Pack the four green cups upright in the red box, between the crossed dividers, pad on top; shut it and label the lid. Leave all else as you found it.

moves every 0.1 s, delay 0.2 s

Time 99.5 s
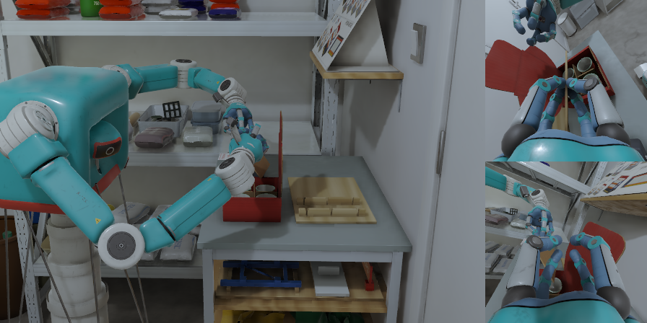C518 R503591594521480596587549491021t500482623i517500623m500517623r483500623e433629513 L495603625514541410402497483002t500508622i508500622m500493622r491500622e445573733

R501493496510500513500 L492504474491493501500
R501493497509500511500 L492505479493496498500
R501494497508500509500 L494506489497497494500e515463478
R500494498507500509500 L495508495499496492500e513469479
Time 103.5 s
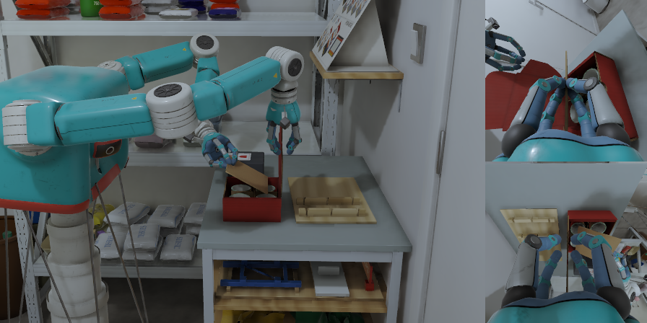C518 R521595576500598518431487571026t500481623i519500623m500520623r481500624e461559529 L487615607545528415413536466002t500508622i508500622m500493622r491500622e464551706

hold
hold
hold
R500498499
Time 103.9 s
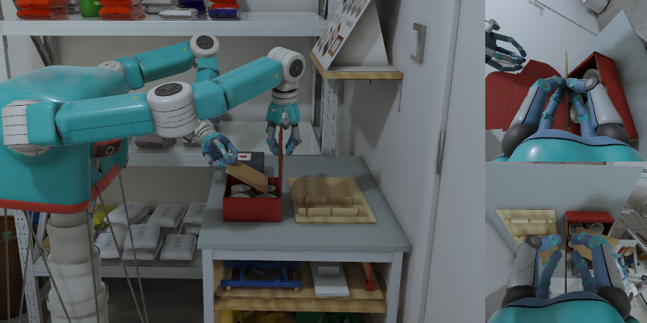C518 R521595576500598518430487571026t500481623i519500623m500520623r481500624e461559529 L487615606544528415413536466002t500508622i508500622m500493622r491500622e464551706

hold
R499498500
hold
hold
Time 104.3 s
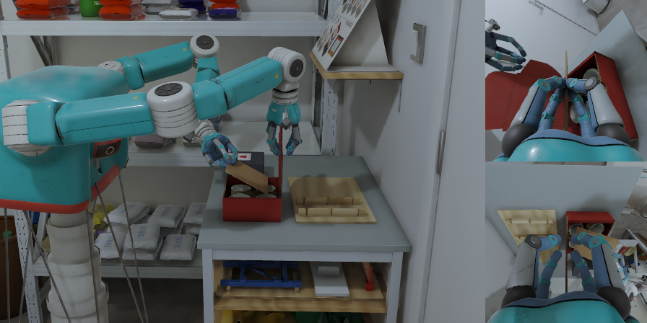C518 R521595575500598518431487571026t500481623i519500623m500520623r481500624e461558529 L487615606545528415413536466002t500508622i508500622m500493622r491500622e464551706

L504504499498499496500
L508509498497498492500
L508510498498499493500
L506508499
